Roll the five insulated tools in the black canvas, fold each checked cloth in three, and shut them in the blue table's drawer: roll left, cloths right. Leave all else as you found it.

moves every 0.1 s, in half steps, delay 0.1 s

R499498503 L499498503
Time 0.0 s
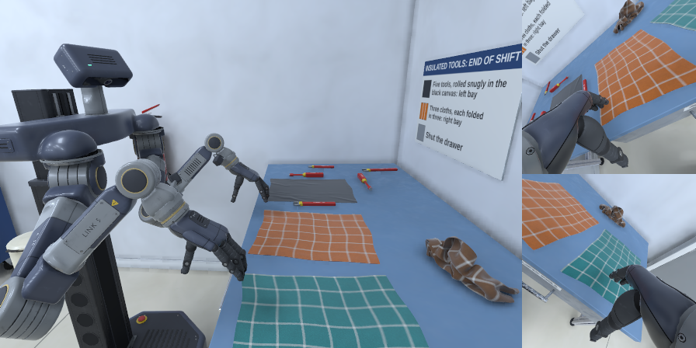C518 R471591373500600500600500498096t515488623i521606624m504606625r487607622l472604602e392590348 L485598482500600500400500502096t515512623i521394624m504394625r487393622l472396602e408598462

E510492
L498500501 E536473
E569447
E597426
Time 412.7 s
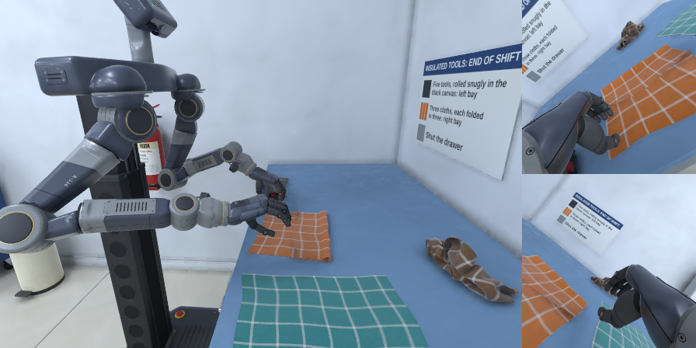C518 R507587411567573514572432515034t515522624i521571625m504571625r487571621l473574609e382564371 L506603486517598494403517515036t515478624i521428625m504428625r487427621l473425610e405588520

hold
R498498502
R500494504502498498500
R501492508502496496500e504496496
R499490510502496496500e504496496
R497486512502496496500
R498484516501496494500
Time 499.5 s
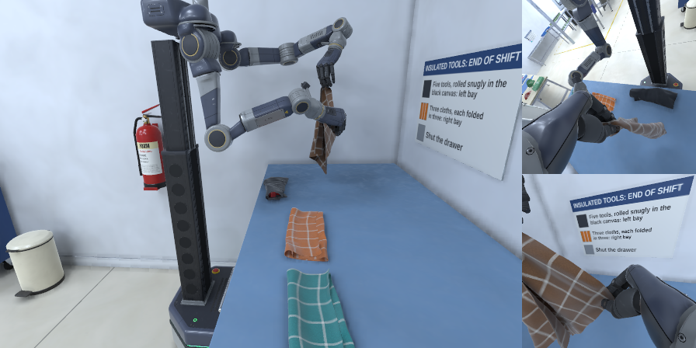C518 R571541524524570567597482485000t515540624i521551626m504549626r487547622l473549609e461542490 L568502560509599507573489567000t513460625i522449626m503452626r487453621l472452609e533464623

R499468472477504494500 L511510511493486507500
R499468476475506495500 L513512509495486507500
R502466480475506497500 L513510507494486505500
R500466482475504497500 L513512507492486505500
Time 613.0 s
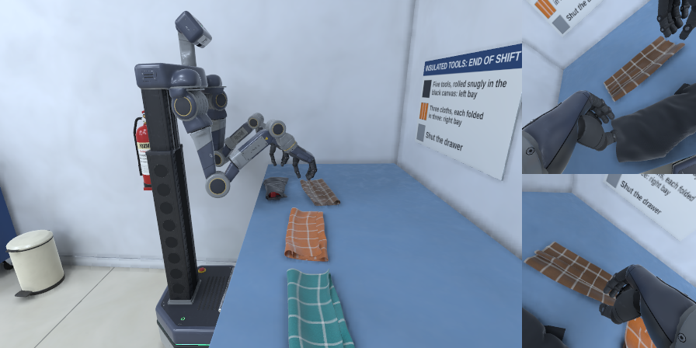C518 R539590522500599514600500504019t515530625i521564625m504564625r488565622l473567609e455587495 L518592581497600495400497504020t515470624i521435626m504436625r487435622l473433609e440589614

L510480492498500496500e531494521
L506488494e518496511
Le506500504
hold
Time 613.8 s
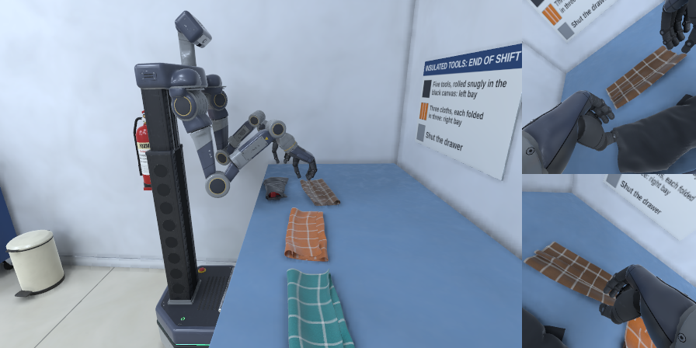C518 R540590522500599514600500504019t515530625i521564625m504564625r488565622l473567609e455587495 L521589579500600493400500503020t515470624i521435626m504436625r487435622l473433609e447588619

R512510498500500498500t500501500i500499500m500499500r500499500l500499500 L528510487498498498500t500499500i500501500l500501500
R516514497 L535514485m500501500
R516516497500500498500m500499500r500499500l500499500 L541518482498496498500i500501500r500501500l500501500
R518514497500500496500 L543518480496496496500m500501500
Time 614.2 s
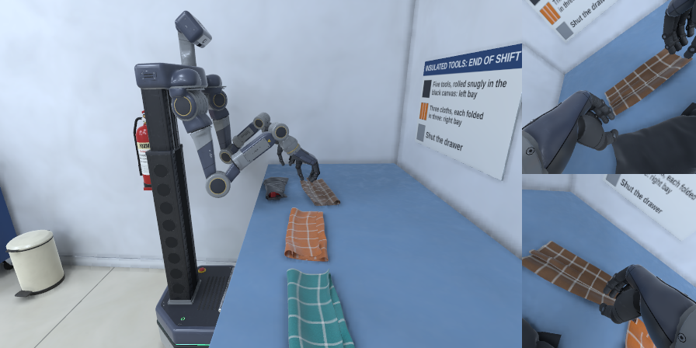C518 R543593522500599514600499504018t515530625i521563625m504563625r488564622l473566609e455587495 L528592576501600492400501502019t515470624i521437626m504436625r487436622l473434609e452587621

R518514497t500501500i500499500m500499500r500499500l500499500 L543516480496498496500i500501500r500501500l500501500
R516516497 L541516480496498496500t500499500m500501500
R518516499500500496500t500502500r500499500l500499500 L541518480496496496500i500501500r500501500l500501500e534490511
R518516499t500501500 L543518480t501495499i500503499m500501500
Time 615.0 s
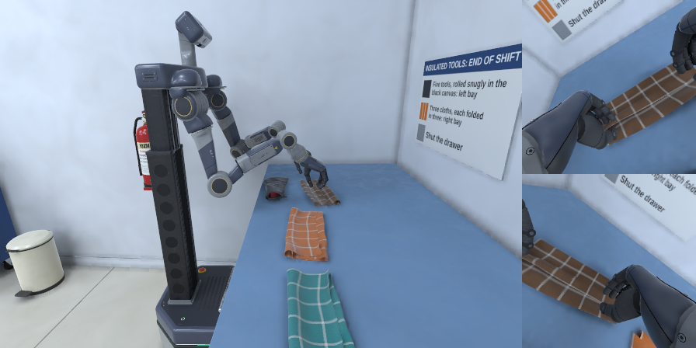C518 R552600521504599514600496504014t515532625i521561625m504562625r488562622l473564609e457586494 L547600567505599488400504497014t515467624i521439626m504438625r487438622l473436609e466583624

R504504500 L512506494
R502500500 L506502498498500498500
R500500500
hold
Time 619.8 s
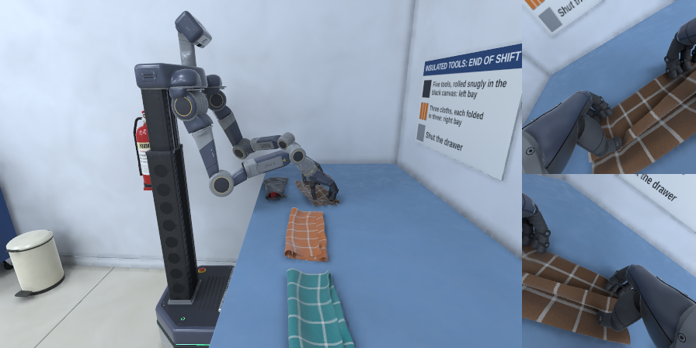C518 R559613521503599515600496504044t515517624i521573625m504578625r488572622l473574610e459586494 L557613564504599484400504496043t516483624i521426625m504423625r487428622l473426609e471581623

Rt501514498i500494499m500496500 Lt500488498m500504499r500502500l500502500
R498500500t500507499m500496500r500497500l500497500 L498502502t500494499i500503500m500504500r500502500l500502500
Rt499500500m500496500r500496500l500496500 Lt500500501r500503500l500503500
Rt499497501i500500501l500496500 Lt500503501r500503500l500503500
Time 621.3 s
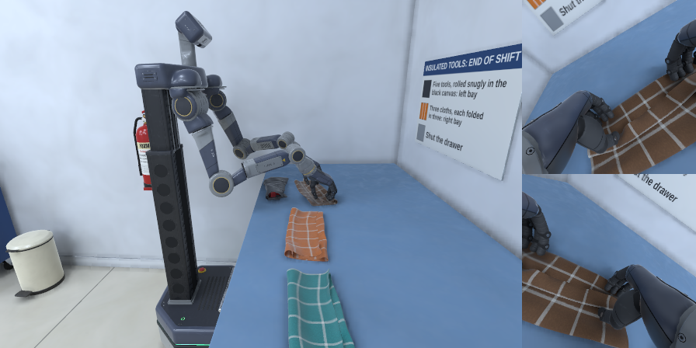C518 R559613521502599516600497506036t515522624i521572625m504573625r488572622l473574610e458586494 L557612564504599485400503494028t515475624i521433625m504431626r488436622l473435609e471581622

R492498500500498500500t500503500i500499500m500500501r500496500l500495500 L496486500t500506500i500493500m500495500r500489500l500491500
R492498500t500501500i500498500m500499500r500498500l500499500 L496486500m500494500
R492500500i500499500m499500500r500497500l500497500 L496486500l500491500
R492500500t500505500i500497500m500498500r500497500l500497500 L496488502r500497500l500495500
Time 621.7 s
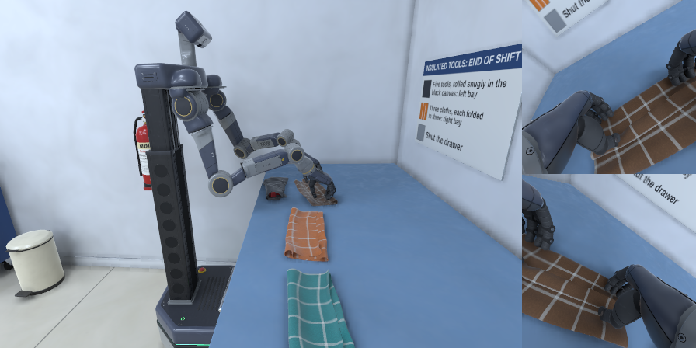C518 R557612522502599516600497507033t515524624i521571625m504572625r488569622l473571610e458586494 L556609564504599485400503493037t515479624i521427625m504427626r488428622l473428610e472581622

R494498500t500503500i500496500m500496500 L496490504
R494498498t500503500i500496500m500495500r500497500l500496500 L496490504
R494498498t500503500i500496500m500495500 L496490504
R494498500i500496500m500495500r500497500l500497500 L496492506
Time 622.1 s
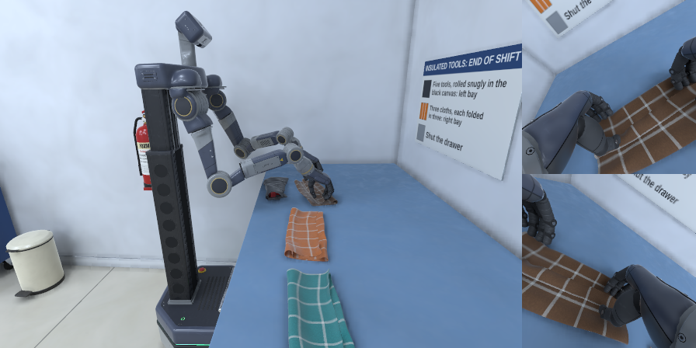C518 R556612521502599516600497507025t515527624i521566625m504568625r488566622l473568610e456587495 L556607564504599485400503493040t515480624i521426625m504426626r487425622l473423610e472581622

Rm500496500 L496496506
R496500500t500503500i500497500m500497500r500498500l500498500 L496498506
Rt500499500i500501500m500501500r500497500l500497500 L498498506
Rt500503499i500498499m500499499r500495500l500495500 L498498504
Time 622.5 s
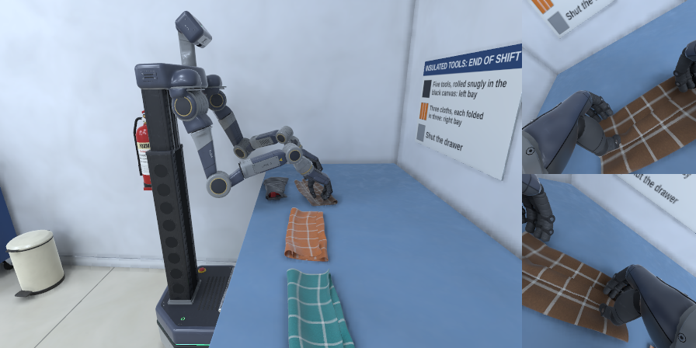C518 R556612521502599516600497507018t515530624i521562625m504563625r488563622l473564610e456587495 L555606566504599485400503493040t515480624i521426625m504426626r487425622l473423610e471581623

Rt500501500i500499500m500499500r499500500l500500499
Rt500502500i500499500m500499500r500498500l500498500
Rt500506499i500497500m500499500
Rt501512497i500494498m500497499r500497500l500497500
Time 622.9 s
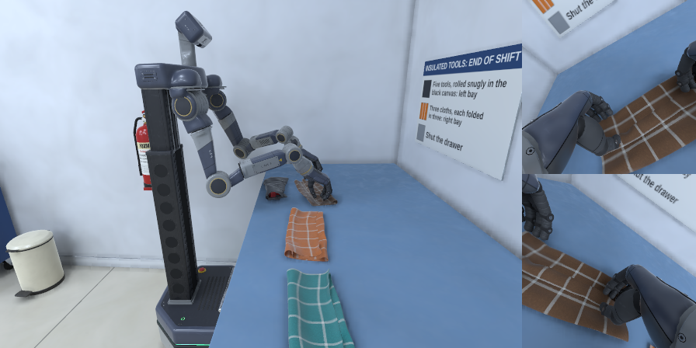C518 R556612521502599516600497507015t516532624i521561625m504562625r487560622l473562609e456587495 L555606566504599485400503493040t515480624i521426625m504426626r487425622l473423610e471581623

R496498498t499500501i500498500m500497500r500497500l500496500
R492498498t499499502i500498501m500496501r500495500l500494500
R486498499t499498502m500497501r500495500l500494500
Rt500503500i500496500m500495500r500495500l500494500
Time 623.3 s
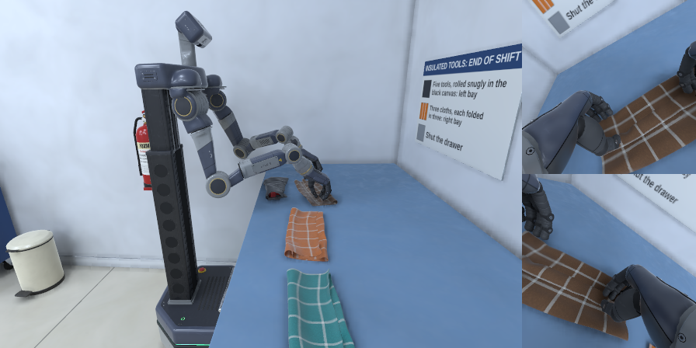C518 R555612521502599516600497507008t515536624i521558625m504559625r488556622l472557610e455587495 L555606566504599485400503493040t515480624i521426625m504426626r487425622l473423610e471581623

R494500500t500505500i500495500m500494500r500495500l500495500
Ri500495500m500495500r500495500
Rt500504500i500495500m500494500
Rt500505500i500495499m500494499
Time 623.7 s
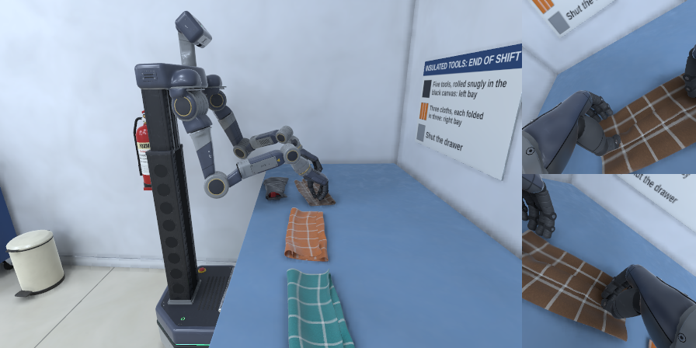C518 R554612521502599516600497507000t515539624i521553626m504553626r487549622l472550610e454587495 L555606566504599485400503493040t515480624i521426625m504426626r487425622l473423610e471581623

Rt500506500i500495499m500494499
Rt500507499
Rt500507498
Rt501513496i499494498m501494497
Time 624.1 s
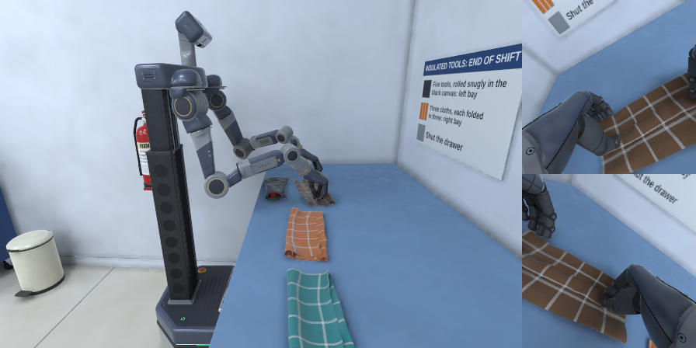C518 R554612521502599516600497507000t515540626i521549625m503551627r488547622l473549610e454587495 L555606566504599485400503493040t515480624i521426625m504426626r487425622l473423610e471581623

Rt502519493i499492497m501492496
Ri499491497
Rt502519493
hold
hold
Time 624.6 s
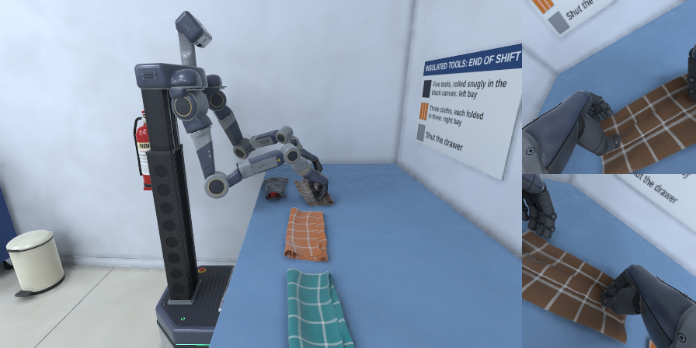C518 R554612521502599516600497507000t515542625i522549625m503550627r488547622l473549610e454587495 L555606566504599485400503493040t515480624i521426625m504426626r487425622l473423610e471581623

hold
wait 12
R498496500
R498494500
R498490500
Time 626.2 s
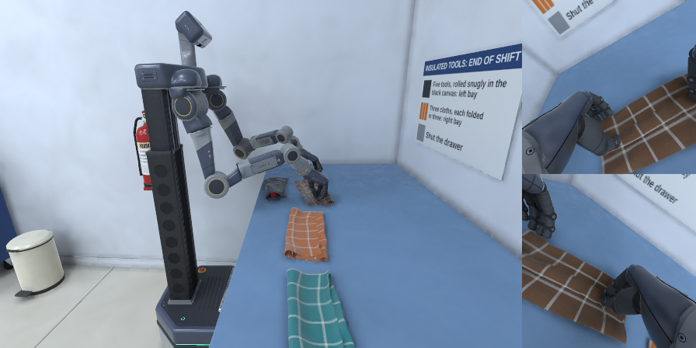C518 R554612521502599516600497507000t515542625i522549625m503550627r488547622l473549610e454587495 L555606566504599485400503493040t515480624i521426625m504426626r487425622l473423610e471581623

R498488500
R498486500
R498484500
R500484500
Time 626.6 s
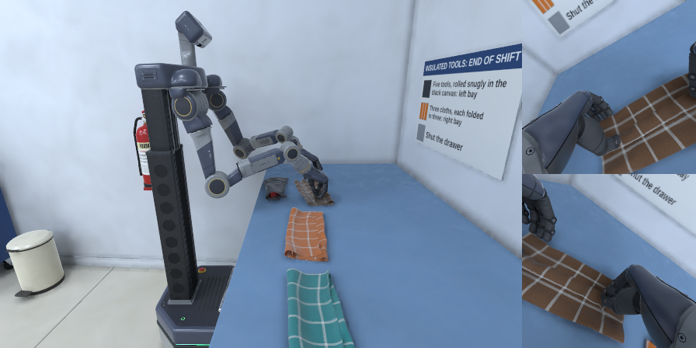C518 R554610521502599516600497507000t515542625i522549625m503550627r488547622l473549610e455587495 L555606566504599485400503493040t515480624i521426625m504426626r487425622l473423610e471581623

R498486500
R498490500
R498492500
hold
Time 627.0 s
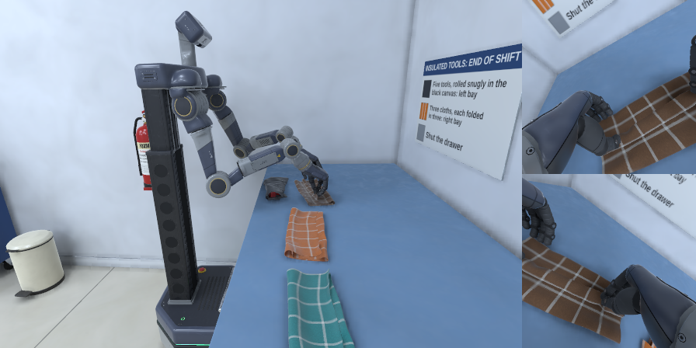C518 R554607521502599516600497507000t516542625i522550625m503550627r488547622l473549610e456587495 L555606566504599485400503493040t515480624i521426625m504426626r487425622l473423610e471581623

hold
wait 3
R498500498
hold
hold
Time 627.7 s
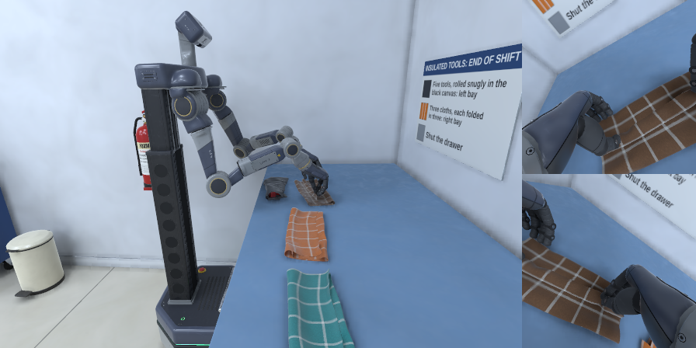C518 R554607521502599516600497507000t516542625i522550625m503550627r488547622l473549610e456587495 L555606566504599485400503493040t515480624i521426625m504426626r487425622l473423610e471581623

hold
hold
hold
hold
hold
hold
hold
hold
hold
hold
hold
hold
hold
hold
hold
hold
Rt501517494
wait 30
R496498500500500496500
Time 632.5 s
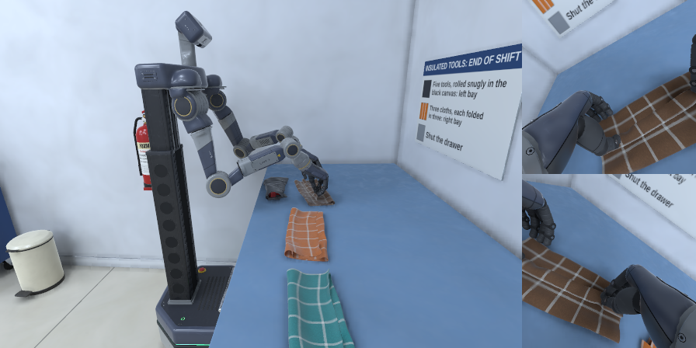C518 R554607521502599516600497507000t516543625i523550626m503549627r488547622l473549610e456587495 L555606566504599485400503493040t515480624i521426625m504426626r487425622l473423610e471581623

R494496498500500494500
R490494498502500492500
R488492498502500488500
R482494497501500484500
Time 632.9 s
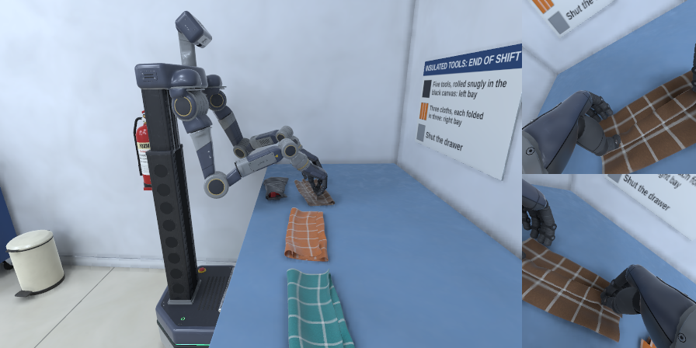C518 R553606521506598516599493507000t516543625i523550626m503549627r488547622l473549610e453587495 L555606566504599485400503493040t515480624i521426625m504426626r487425622l473423610e471581623

R480496497501500480500
R480500497501500476500
R480504497501500476500
R482506499501500478500
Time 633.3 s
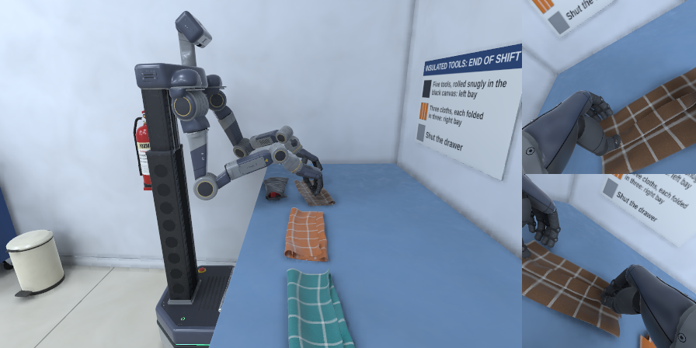C518 R550606520521596517597478507000t516543625i523550626m503549627r488547622l473549610e442590498 L555606566504599485400503493040t515480624i521426625m504426626r487425622l473423610e471581623

R484506499501500480500
R488504498501500486500
R492502498502500492500
R496502498500500496500
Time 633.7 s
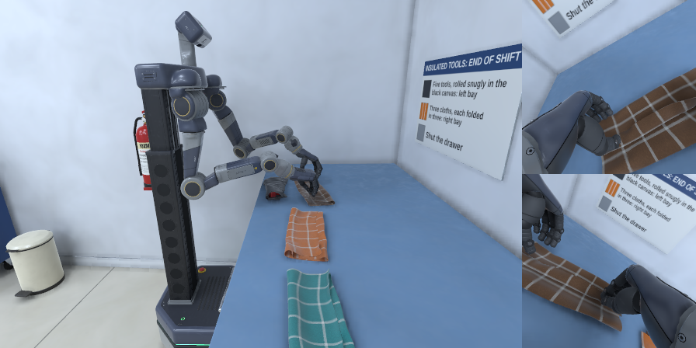C518 R547607520534592518593464507000t516543625i523550626m503549627r488547622l473549610e431590502 L555606566504599485400503493040t515480624i521426625m504426626r487425622l473423610e471581623

hold
hold
hold
hold
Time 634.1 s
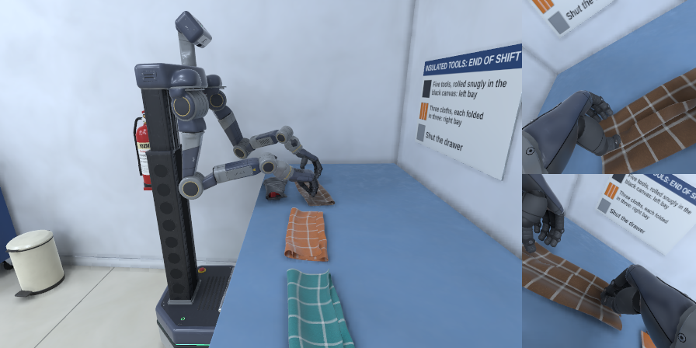C518 R547607519536592518593463507000t516543625i523551626m503549626r488547622l473549610e429590502 L555606566504599485400503493040t515480624i521426625m504426626r487425622l473423610e471581623

hold
R498498500
hold
hold
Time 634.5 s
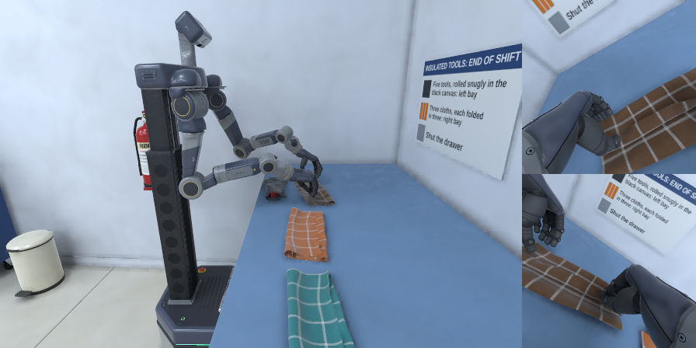C518 R547607519536592518593463507000t516543625i523551626m503549626r488547622l473549610e429590502 L555606566504599485400503493040t515480624i521426625m504426626r487425622l473423610e471581623

hold
hold
hold
hold
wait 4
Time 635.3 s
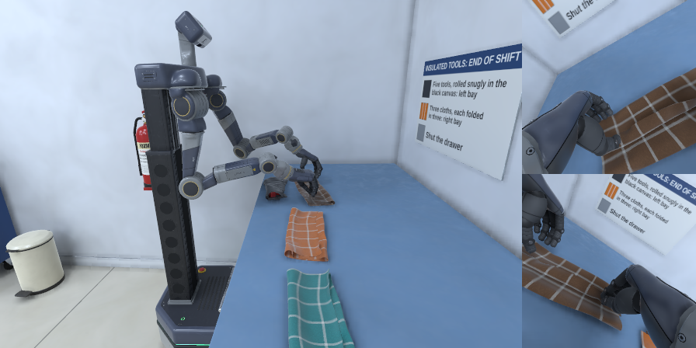C518 R547607519536592518593463507000t516543625i523551626m503549626r488547622l473549610e429590502 L555606566504599485400503493040t515480624i521426625m504426626r487425622l473423610e471581623

hold
hold
hold
hold
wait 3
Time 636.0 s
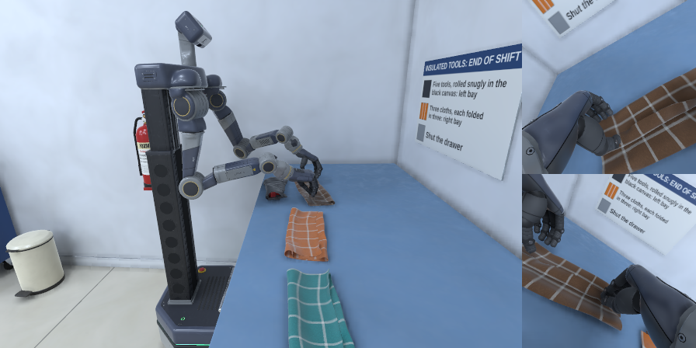C518 R547607519536592518593463507000t516543625i523551626m503548626r488547622l473549610e429590502 L555606566504599485400503493040t515480624i521426625m504426626r487425622l473423610e471581623

hold
hold
hold
hold
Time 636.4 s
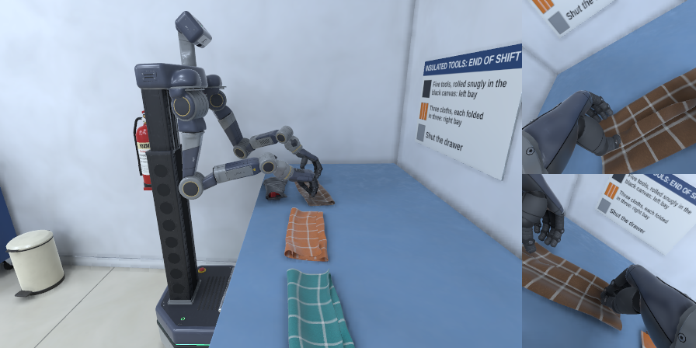C518 R547607519536592518593463507000t516543625i523551626m503548626r488547622l473549610e429590502 L555606566504599485400503493040t515480624i521426625m504426626r487425622l473423610e471581623

hold
hold
hold
hold
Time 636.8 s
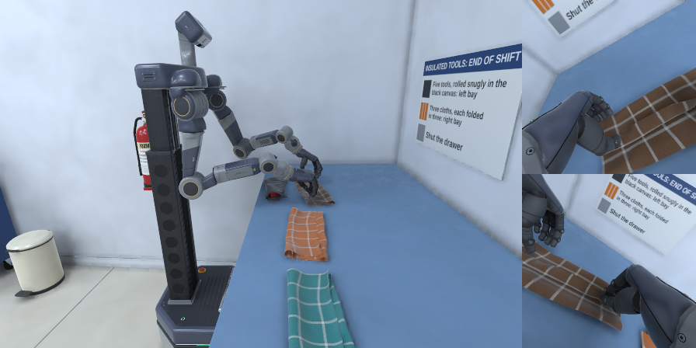C518 R547607519536592518593463507000t516543625i523551626m503548626r488547622l473549610e429590502 L555606566504599485400503493040t515480624i521426625m504426626r487425622l473423610e471581623

hold
hold
hold
hold
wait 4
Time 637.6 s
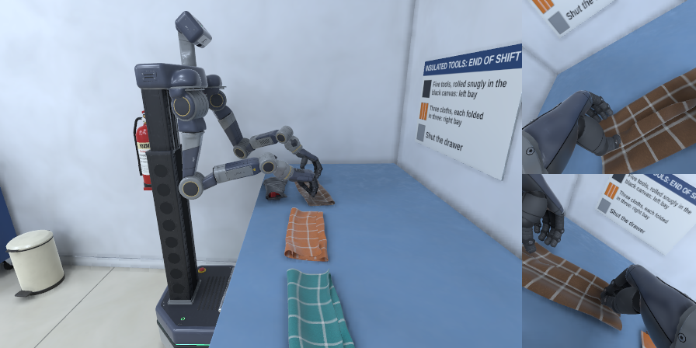C518 R547607519536592518593463507000t516544625i523551626m503548626r488547622l473549610e429590502 L555606566504599485400503493040t515480624i521426625m504426626r487425622l473423610e471581623

hold
hold
hold
hold
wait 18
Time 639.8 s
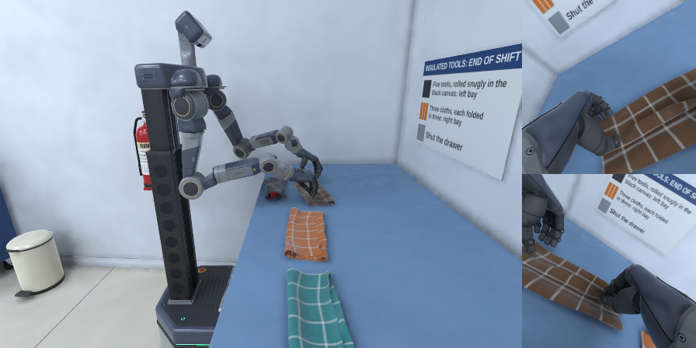C518 R547607519536592518593463507000t516544625i523551626m503547625r488547622l473549610e429590502 L555606566504599485400503493040t515480624i521426625m504426626r487425622l473423610e471581623

hold
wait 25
L498498494
L498496488500500502500
L497494478l500501500
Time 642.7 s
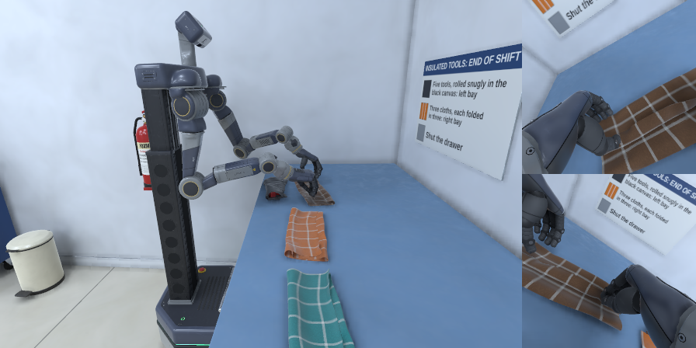C518 R547607519536592518593463507000t516544625i523551626m503546625r488547622l473549610e429590502 L555605566504599485400503493040t515480624i521426625m504426626r487425622l473423610e471581623

L497494472500500504500t500499500m500501500
L497494466500500506500i500501500
L497494460500500506500i500501500r500501500
L497496460502500506500
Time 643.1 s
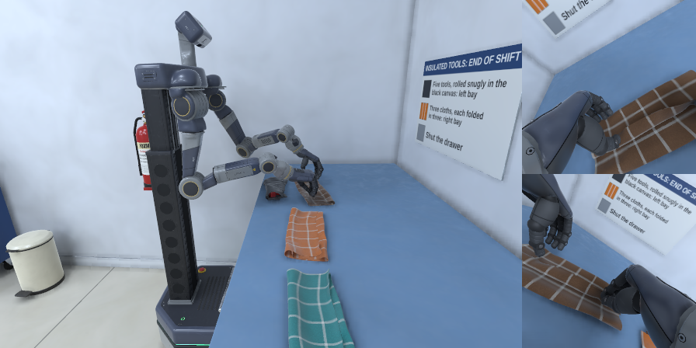C518 R547607519536592518593463507000t516544625i523551626m503546625r488547622l473549610e429590502 L555604560501599485400500493039t515480624i521426625m504426626r487425622l473424610e476579621

L497494462502500506500m500501500
L497494466500500506500
L495498468500500506500l500501500
L495498470500500506500t500496500i500502500m500501500e525484485
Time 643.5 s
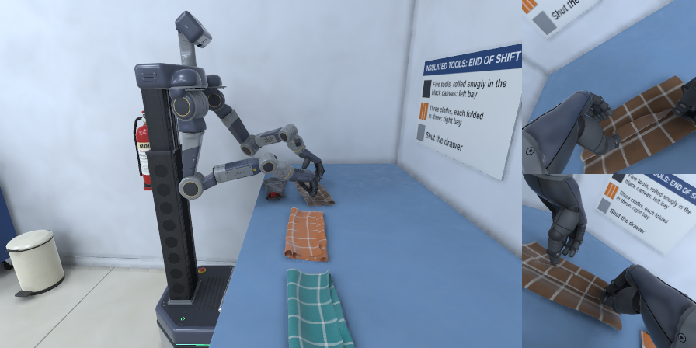C518 R547607519536592518593463507000t516544625i523551626m503546625r488547622l473549610e429590502 L554604551496599486400495493038t515480624i521427625m504427626r488426622l473424610e483576616

L497498472500500506500t500499500i500501500r500501500
L497498472500500506500t500497500i500502500
L497498474502500504500t500501500i500499500
L497504476i500499500
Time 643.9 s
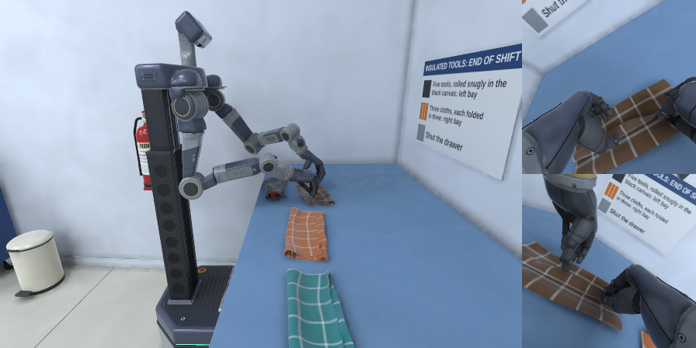C518 R547607519536592518593463507000t516544625i523551626m503546625r488547622l473549610e429590502 L554604545492599487401491493035t515477624i521428625m504428625r488427622l473425610e487572612

L497512478i500499500
L495518482
L496520490
L496524496
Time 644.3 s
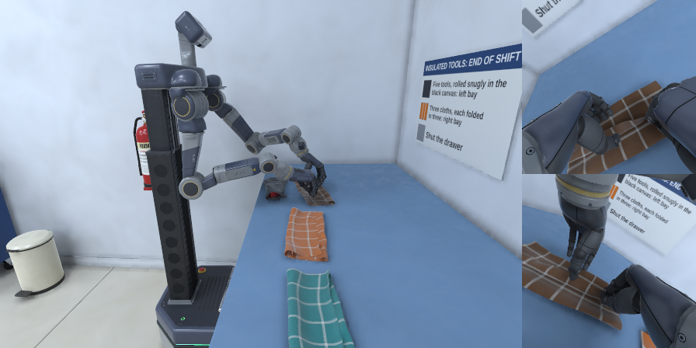C518 R547607519536592518593463507000t516544625i523551626m503546625r488547622l473549610e429590502 L553606540491599488401490493036t515478624i521427625m504428625r488427622l473425610e489572609

L498524500l500501500
L498518502t500496500i500502500m500502500
L498510500t500498500i500503500r500503500l500502500
L498504500t500498500i500501500l500503500
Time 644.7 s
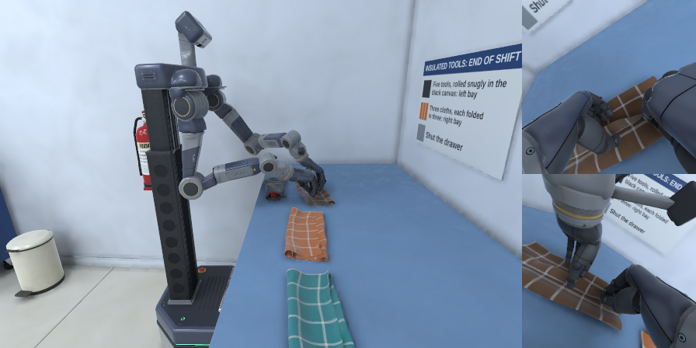C518 R547607519536592518593463507000t516544625i523551626m503546625r488547622l473549610e429590502 L553611539491599488401490493034t515478624i521428625m504429625r488427622l473425610e487573608

L496502500t500494499i500504499m500503499r500504500l500504500
Lt500501500i500501500m500501500
L494500500t500497500i500502500m500502500r500505500l500505500
L492498500t500500501m500503501r500503500l500503500
